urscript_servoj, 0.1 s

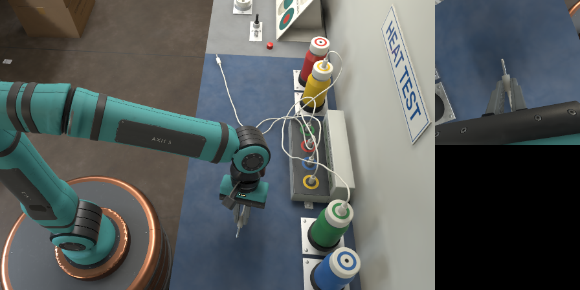R joints -9 -4 117 -20 71 -67, 581 11 54, 1 -33 -94, -99 11 -5, 12. Camera 581 -337 906, -9 55 -83, 99 15 -1
servoj([-0.1634, -0.0785, 2.0438, -0.3575, 1.2401, -1.1634])
rq_move(226)

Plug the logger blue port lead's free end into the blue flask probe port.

servoj([-0.0415, -0.1435, 1.9863, -0.1157, 1.1320, -1.1898])
rq_move(255)
